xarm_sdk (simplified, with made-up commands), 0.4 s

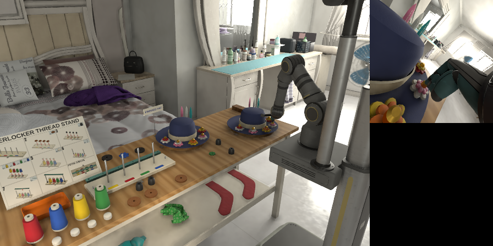R 455 -247 69, 26 -28 -92, 45 -81 38, 0, tips 18 37 67, 14 40 104, 5 37 62. Base. Camera -484 1195 784, 72 -56 -40, -62 -78 -2
arm.set_servo_cartesian([454.6, -247.2, 68.8, 157.8, -4.8, 31.0])
arm.set_gripper_position(0)
arm.move_thumb(17.9, 37.0, 67.4)
arm.move_index(14.5, 39.8, 104.5)
arm.move_middle(5.2, 37.0, 62.1)
base.move(0.0, 0.0, 0.0)

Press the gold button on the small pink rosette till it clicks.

arm.set_servo_cartesian([453.7, -246.4, 55.6, 157.9, -4.8, 31.0])
arm.move_thumb(17.8, 37.8, 68.0)
arm.move_index(14.8, 40.7, 104.6)
arm.move_middle(5.2, 37.0, 62.0)
